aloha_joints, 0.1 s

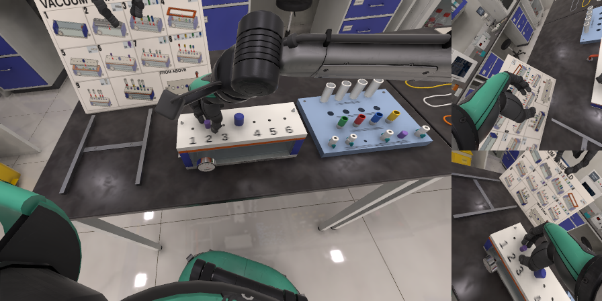R joints 105 16 -92 113 63 -60 53, 404 155 933, 3 5 -100, 61 79 6, 23, tips 15 28 124, 24 66 126, 6 66 126, -10 40 61, -22 39 56. L joints 138 80 -103 104 99 -75 5, 507 351 1087, 0 0 -100, -94 34 0, 36, tips 15 -21 124, 24 -72 125, 7 -73 125, -10 -40 66, -22 -39 59. Torso joints 197. Base. Head 17 46. Camera 153 24 1231, 52 21 -83, 29 -96 -5
[2.410, 1.402, -1.792, 1.813, 1.730, -1.308, 0.088, 0.38, 0.015, -0.021, 0.124, 0.024, -0.072, 0.125, 0.007, -0.073, 0.125, -0.010, -0.040, 0.066, -0.022, -0.039, 0.059, 1.826, 0.287, -1.598, 1.965, 1.093, -1.056, 0.922, 0.24, 0.015, 0.028, 0.124, 0.024, 0.066, 0.126, 0.006, 0.066, 0.126, -0.010, 0.040, 0.061, -0.022, 0.039, 0.056, 0.197, 0.000, 0.000, 0.000, 0.300, 0.800]

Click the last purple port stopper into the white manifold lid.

[2.410, 1.402, -1.791, 1.815, 1.729, -1.309, 0.090, 0.38, 0.015, -0.021, 0.124, 0.024, -0.072, 0.125, 0.007, -0.073, 0.125, -0.010, -0.040, 0.066, -0.021, -0.040, 0.059, 1.861, 0.326, -1.547, 1.983, 1.166, -1.085, 0.879, 0.25, 0.015, 0.027, 0.125, 0.023, 0.066, 0.126, 0.006, 0.066, 0.126, -0.010, 0.039, 0.064, -0.021, 0.039, 0.059, 0.197, 0.000, 0.000, 0.000, 0.300, 0.800]
